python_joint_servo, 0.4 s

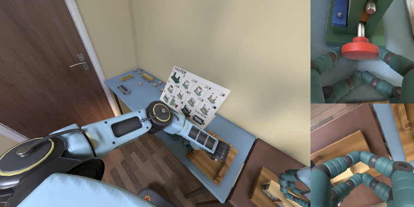R joints 67 85 -68 126 88 -90 -4, 371 -334 190, 0 0 -100, 71 71 0, 0, tips 19 -7 128, 19 3 127, -19 5 128, -19 -5 128. L joints 76 -15 -120 61 -120 93 71, 486 9 36, 40 57 -72, 91 -34 23, 41, tips 18 26 131, 19 -31 131, -19 -4 124, -19 6 124. Torso joints 714. Base. Camera 124 30 637, 62 34 -71, 48 -88 -1
right.servo_j([1.168, 1.480, -1.188, 2.207, 1.527, -1.578, -0.068])
right.gripper.move(0.000)
right.move_thumb(0.019, -0.007, 0.128)
right.move_index(0.019, 0.003, 0.127)
right.move_middle(-0.019, 0.005, 0.128)
right.move_ring(-0.019, -0.005, 0.128)
left.servo_j([1.323, -0.254, -2.097, 1.059, -2.090, 1.626, 1.234])
left.gripper.move(0.041)
left.move_thumb(0.018, 0.026, 0.131)
left.move_index(0.019, -0.031, 0.131)
left.move_middle(-0.019, -0.004, 0.124)
left.move_ring(-0.019, 0.006, 0.124)
torso.move(0.714)
base.move(0.000, 0.000, 0.000)

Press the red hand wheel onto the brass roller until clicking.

right.servo_j([1.171, 1.471, -1.186, 2.211, 1.525, -1.586, -0.055])
right.gripper.move(0.001)
right.move_thumb(0.019, -0.011, 0.130)
right.move_index(0.019, 0.007, 0.128)
right.move_middle(-0.019, 0.008, 0.129)
right.move_ring(-0.019, -0.009, 0.129)
left.servo_j([1.337, -0.207, -2.102, 1.105, -2.097, 1.616, 1.244])
left.gripper.move(0.026)
left.move_thumb(0.019, -0.013, 0.110)
left.move_index(0.019, 0.025, 0.095)
left.move_middle(-0.019, 0.020, 0.105)
left.move_ring(-0.019, -0.019, 0.105)
